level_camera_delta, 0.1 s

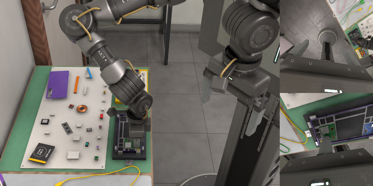R 1 926 773, 0 100 0, 0 0 100, 0. L 189 512 513, 0 100 0, -63 0 77, 110. Base. Camera 957, 1 67 74, 100 -1 0

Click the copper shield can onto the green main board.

R492486500500501500526 L500499500 B500500500
